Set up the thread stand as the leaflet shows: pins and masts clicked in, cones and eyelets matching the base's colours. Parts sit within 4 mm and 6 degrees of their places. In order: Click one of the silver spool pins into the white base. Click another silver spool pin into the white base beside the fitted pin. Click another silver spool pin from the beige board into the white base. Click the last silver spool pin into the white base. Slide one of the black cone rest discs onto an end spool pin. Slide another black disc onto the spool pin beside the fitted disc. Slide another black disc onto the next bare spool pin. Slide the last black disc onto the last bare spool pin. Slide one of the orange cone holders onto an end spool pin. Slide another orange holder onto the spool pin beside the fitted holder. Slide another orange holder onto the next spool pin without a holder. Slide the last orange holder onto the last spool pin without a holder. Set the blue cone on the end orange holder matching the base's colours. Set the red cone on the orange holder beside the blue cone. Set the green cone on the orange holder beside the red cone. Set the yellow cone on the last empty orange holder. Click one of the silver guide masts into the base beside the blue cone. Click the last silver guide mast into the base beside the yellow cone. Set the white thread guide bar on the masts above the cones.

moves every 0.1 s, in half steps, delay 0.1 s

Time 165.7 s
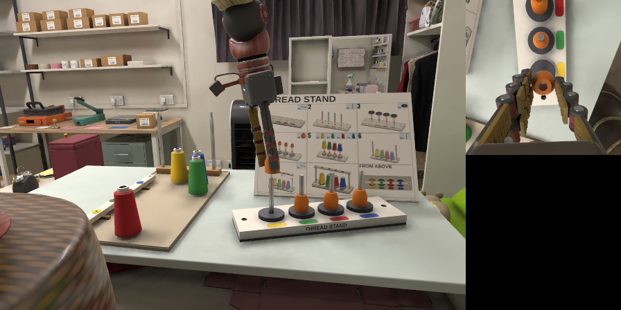C515 R518546418517598503513500401031e458403360

hold
R496496501
R494496501
hold
R496496499
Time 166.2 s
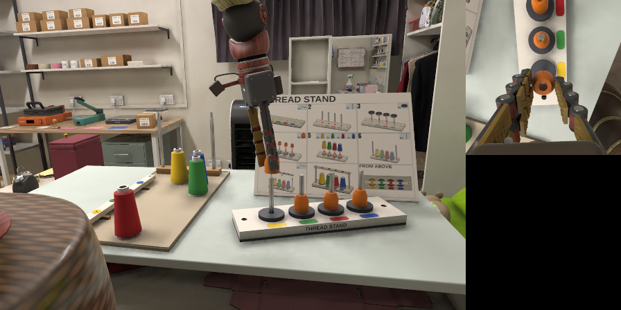C515 R518546418517598502513500401031e458404360

hold
hold
R496506499
R496516499
R498520498
R498518498
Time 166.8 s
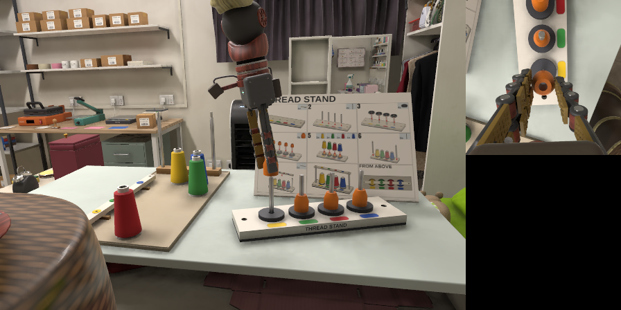C515 R518548418517598502513500401031e459404361

R498528498
R498540498
R498552498
R498558498
R498552498
